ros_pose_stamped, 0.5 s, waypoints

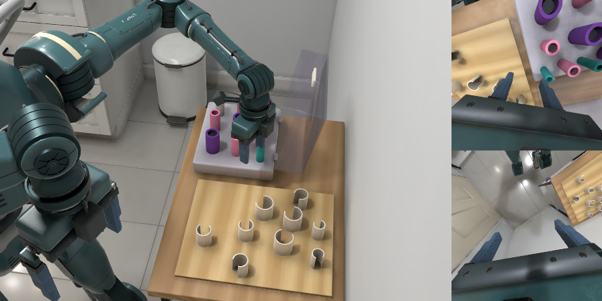R 404 -103 442, 0 0 -100, 0 100 0, 110. L 355 453 121, -1 1 -100, 10 99 1, 54. Base. Camera 765 -342 1040, -36 59 -72, 86 52 0
right_pose: {position: {x: 0.4039, y: -0.1034, z: 0.4424}, orientation: {x: 0.001, y: 1.000, z: 0.000, w: 0.001}}
right_gripper: {position: 0.1100}
left_pose: {position: {x: 0.3548, y: 0.4534, z: 0.1210}, orientation: {x: -0.050, y: -0.999, z: -0.005, w: 0.005}}
left_gripper: {position: 0.0541}
base: {forward: 0.0000, left: 0.0000, turn_left: 0.000}

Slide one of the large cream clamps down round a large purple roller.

right_pose: {position: {x: 0.4040, y: -0.1034, z: 0.4425}, orientation: {x: 0.001, y: 1.000, z: 0.000, w: 0.000}}
left_pose: {position: {x: 0.4297, y: 0.3781, z: 0.0732}, orientation: {x: -0.079, y: -0.997, z: -0.001, w: 0.002}}
base: {forward: -0.0002, left: 0.0001, turn_left: 0.000}
